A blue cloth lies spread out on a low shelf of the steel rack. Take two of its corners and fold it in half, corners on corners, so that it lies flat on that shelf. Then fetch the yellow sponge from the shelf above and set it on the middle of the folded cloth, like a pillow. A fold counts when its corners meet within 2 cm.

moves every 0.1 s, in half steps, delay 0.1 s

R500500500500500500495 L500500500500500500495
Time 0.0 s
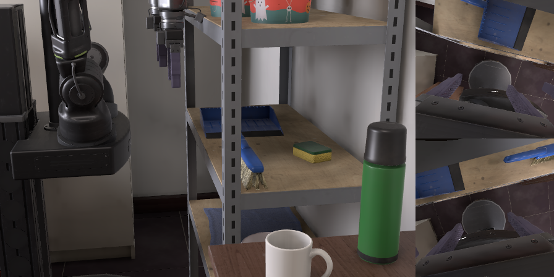C516 R476570652500600500513500401110e417488593 L463564707500600500513500401110e382490729

R499498506500498498500 L501498504501500496500
R500494514501496492482 L503494515501500492482
R501488529503494484500 L505490529502498486500
R504482545504490478476 L509486542502498478469
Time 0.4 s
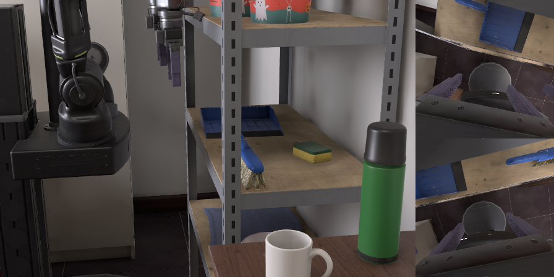C516 R476569654504600501515500401099e416488593 L464563709504600501513500401107e380490729

R506474558507486473500 L513482553503498470500
R505468564510484469480 L516480560506498468472
R505464564510486469500 L516478560506498468500
R507462566510486469482 L518478560506498467477
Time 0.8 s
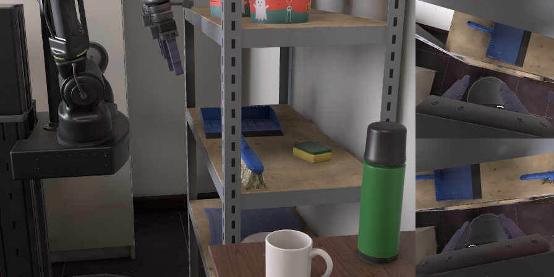C516 R477563667525597507525501403066e413488593 L467559721526597503515500401071e367495725

R507460566511484470500 L517478562506498467500
R507458566511484470484 L516478562506498468483
R505458564511486470500 L514478557508496469500
R506462560511486472493 L515478555507496471493
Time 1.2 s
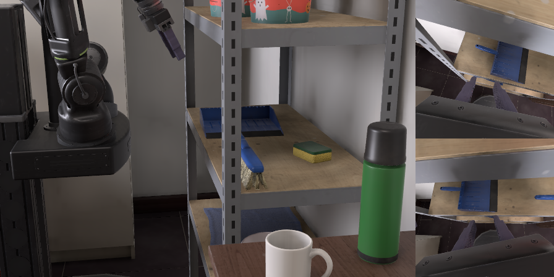C516 R479554682545587519537501407040e412488593 L471555735549587507516499401040e356503722

R504470547508488477500 L513482543504498476500
R502478533505492485500 L509488530503498484500
R503488517503496492500 L505494515504498491500
R501496504 L501498504
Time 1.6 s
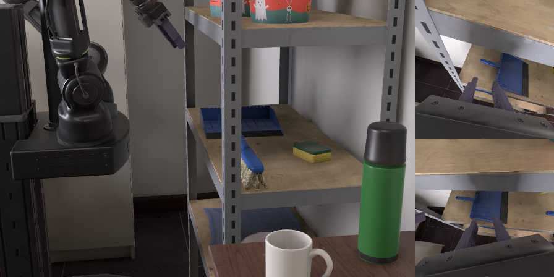C516 R479548691556579527543500410037e413488594 L473552744561578511518500402036e349509721

L500498500
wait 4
R502500498
hold
hold
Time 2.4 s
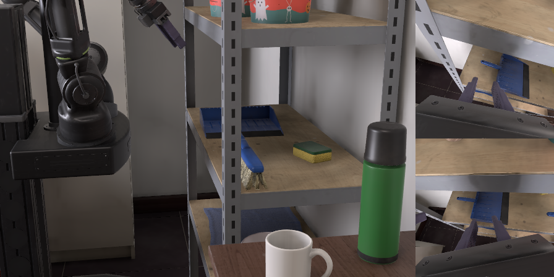C516 R479548692556578527544500410037e413488594 L473551744562577512518500402036e349509720

hold
R500504498 L500504500
R500514498e496516499 L500516500e500516500
R500530500e496534499 L500530498e500534500
R500544500e498544500 L500544498e500542500
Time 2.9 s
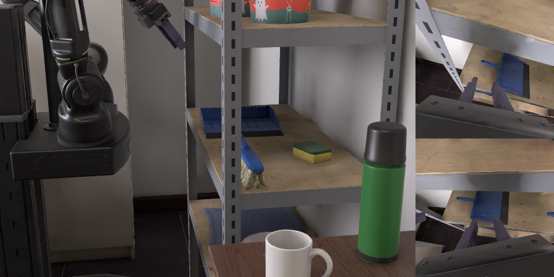C516 R479550691556578527544500410037e413489594 L473553744562577512518500402036e349511720

R502552498e500542500 L502552500e500542500
R502550498e502542498 L502550500e500542500
R500540500e500542498 L500540498e500542500
R500538500e498542500 L500538498e500542500
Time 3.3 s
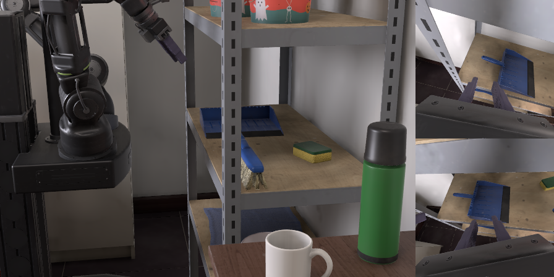C516 R479562691556578527544500410037e413501594 L473565744562578512518500402036e349523720

R500542498e498542500 L500542500e500542500
R500542498e500542498 L500542500e500542500
R500540500e500542498 L500540498e500540500
R500532500e498540500 L500532498e500540500
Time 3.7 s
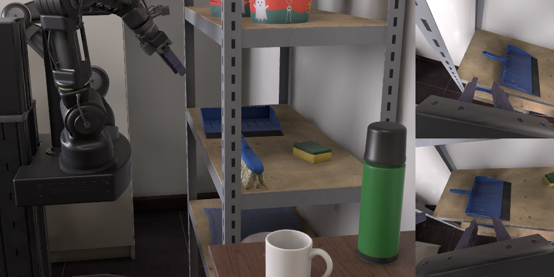C516 R479571691556578527544500410037e413510594 L473574744562577512518500402036e348532720

R502518500e498534498 L500518500e502532500
Re500516498
hold
R500502498
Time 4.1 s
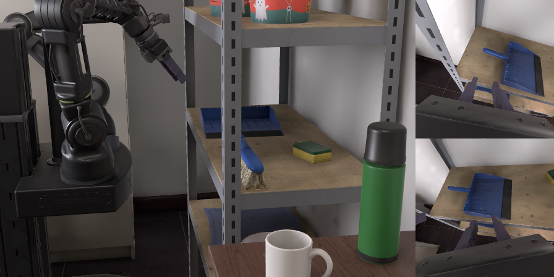C516 R479574692556578527544500410037e413515594 L473578744562577512518500402036e349536720

hold
hold
L502502498
R500504500 L502506498
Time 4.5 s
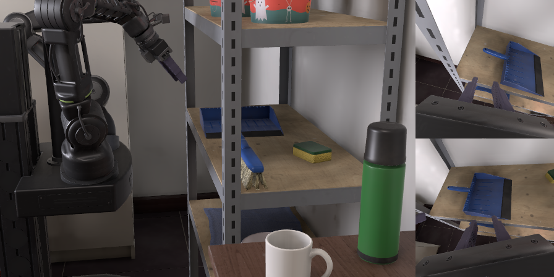C516 R479575691556578527544500410037e413515594 L473578744562577512518500402036e349536720

R500512500e500512498 L500512500e500512502
R500520500e498522498 L500518500e500524502
R500524498e498528498 L500524500e500528500
R500528498e498532498 L500530498e500532500
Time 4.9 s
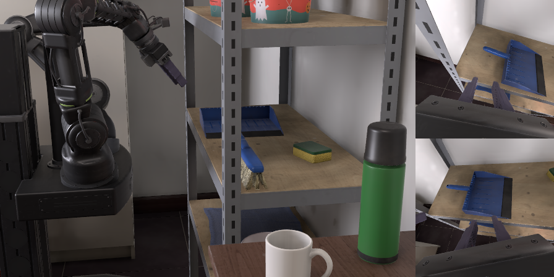C516 R479578692556578527544500410037e413517594 L473581744562577512518500402036e349538720

R500536500e500538500 L500536498e500538500
R502542500e500542500 L500540500e500542500
R502548500e500542500 L500546500e500542500
R500552500e500542500 L500552500e498542498
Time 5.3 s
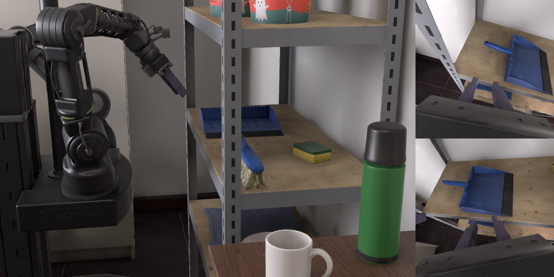C516 R479587692556578527544500410037e413525594 L473590744562577512518500402036e349547720

R500548498e500542498 L500550500e500542498
R500544498e500542498 L500544498e500542500
R500542500e500542498 L500540498e500540502
R500540500e500540500 L500540500e500540500
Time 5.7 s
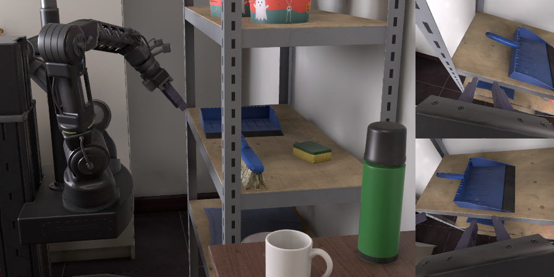C516 R479597691556578527544500410037e413534594 L473601744562577512518500402036e348556720

R500540498e498540500 L502540500e500540500
R500540498e498542498 L502540498e500540500
R500538500e500542498 L500538498e500540500
R502540500e500540500 L500540500e500540500
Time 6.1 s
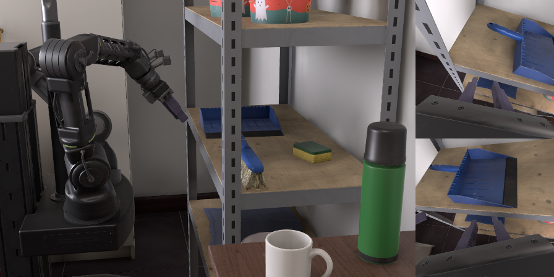C516 R479607691556578527544500410037e413546594 L473611744562578512518500402036e349567720

R502540500e500540500 L500538500e500540500
R500540498e500540498 L500542500e500540500
R500540500e498540498 L500540500e500540500
R500538500e498540500 L500538500e500540500
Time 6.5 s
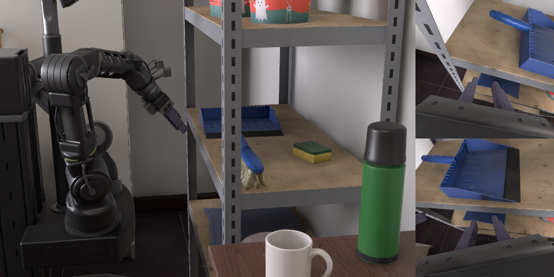C516 R479615691556578527544500410037e413553594 L473619744562578512518500402036e348574720

R500538498e498540498 L500536498e500540500
R500538500e500540498 L500538498e500540500
R500542500e500540500 L500542500e500540500
R500542498e500540498 L500542500e500540500
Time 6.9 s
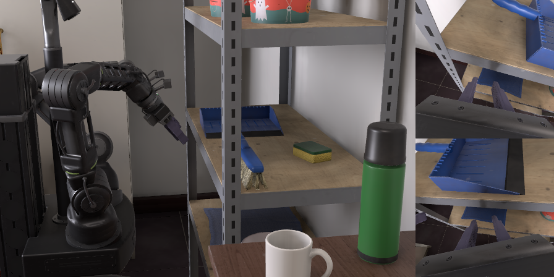C516 R479624692556578527544500410037e413561594 L473628744562577512518500402036e348583720

R500538498e500540498 L500538500e500538500
R502536500e500540500 L502536498e500538500
R502538500e498540500 L502538498e502540500
R500542500e498542500 L500542500e500542500
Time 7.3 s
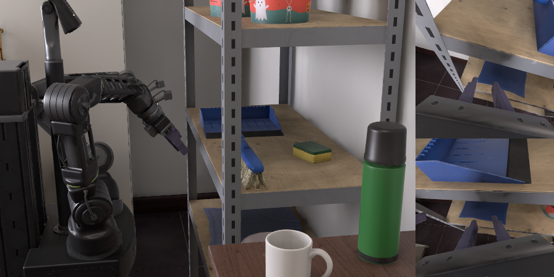C516 R480634691556578527544500410037e413573594 L473638744562577512518500402036e349594720

R500544500e500542498 L500544500e500542500
R500540500e500542498 L500540500e500542500
R500540500e498542498 L500540500e500542500
R500540498e498542498 L500540500e500542500
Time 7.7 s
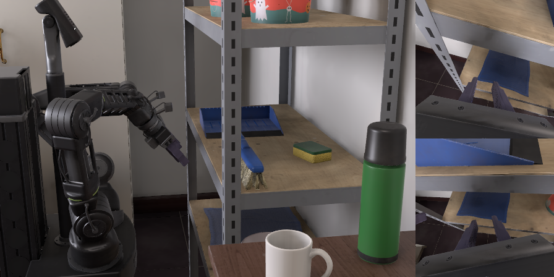C516 R479642692556578527544500410037e413580594 L473646744562577512518500402036e349601720

R500540498e500542498 L500540498e500542500
R500542500e500542500 L500542498e500542500
R500542500e500542500 L500542500e500542500
R500542500e500542498 L500540500e500542500
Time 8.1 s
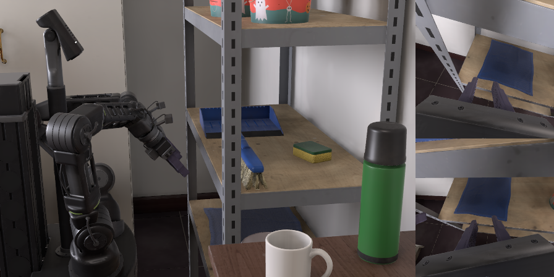C516 R479652691556578527544500410037e413589594 L473655744562577512518500402036e348611720

R500542500e500542498 L500540500e500542500
R502542498e498542500 L500542500e500542500
R502540498e498542500 L500542500e500542500
R500540500e500542498 L500540498e500542500
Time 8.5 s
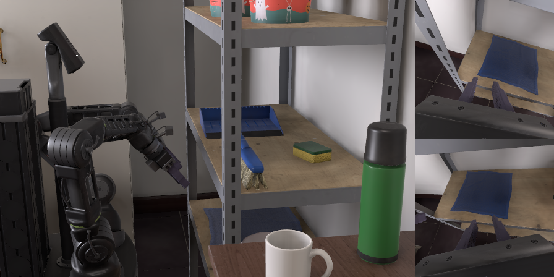C516 R480661691556578527544500410037e413598594 L473665744562577512518500402036e348620720

R500540500e500542498 L500540498e500540500
R500538500e498540500 L500538500e500540502
R500534500e498540500 L500532500e502538502
R500526500e498538498 L500526500e502534500
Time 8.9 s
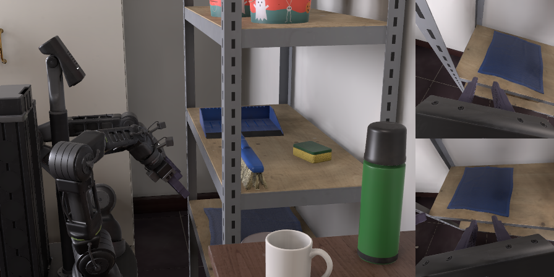C516 R479671691556578527544500410037e413610594 L473674744562577512518500402036e348632720

R500520500e498526498 L500520500e502524500
R500514500e500514498 L500514500e500514500
Re500506498 Le500506500
hold
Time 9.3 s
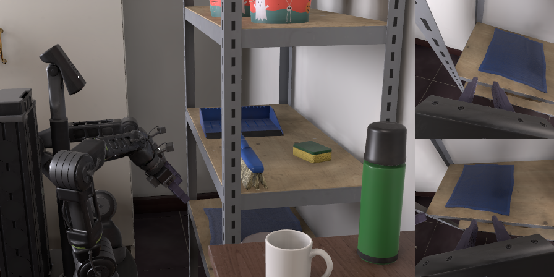C516 R479674692556578527544500410037e413614594 L473677744562578512518500402036e349635720

hold
R504504501500498498500 L516506501
R508508503500496498500 L534512502500500498500
R511512506500494500500 L558518506501498496500
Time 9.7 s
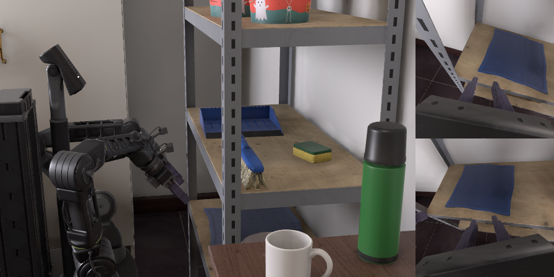C516 R480674692556578528545500411037e413614594 L475678744562577512518500402036e350634721

R514516511502492500500 L578522510501496494500
R518520513502490498500 L592526510501494494500
R518520513500488498500 L596530511501494494500
R518518513500488498500 L600530511501496492500
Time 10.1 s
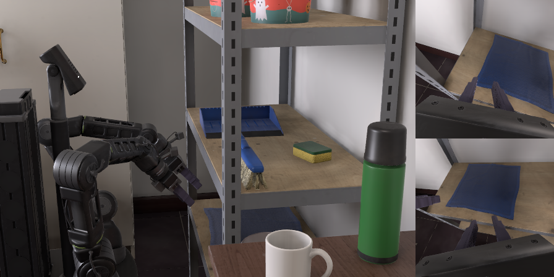C516 R483678694555577532550500414037e415614594 L493683746564575514521500402036e364623724

R518518513502488498500 L600530511501496492500
R518520511502488498500 L600528511501494492500
R518520511502488498500 L600528511501494492500
R518520513502488498500 L600528511501496492500
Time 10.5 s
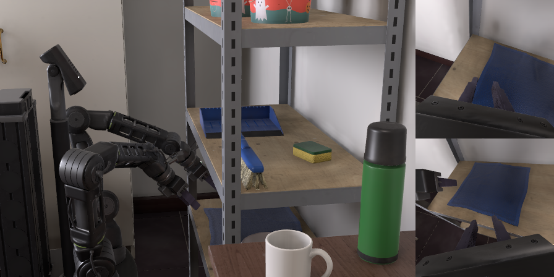C516 R487682697552576538558500419037e419613595 L515690749567572517525500403036e387614728

R518520515500488498500 L598528511501496492500
R516520525501488496500 L594526510501494492500
R513520539503490496500 L588520509501492492500
R508522560505490495500 L576514509504490491500
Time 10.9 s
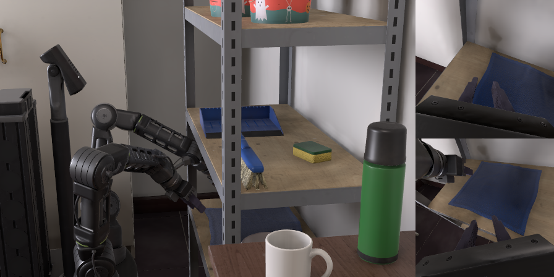C516 R491687702550575543565500424037e425613597 L536697751569570520529500404036e409615740

R503524578507490493500 L565508511504488489500
R500526591509490494500 L557504510504488489500
R499526599509490494500 L553502509504488491500
R498526601508492491500 L552502507506486491500
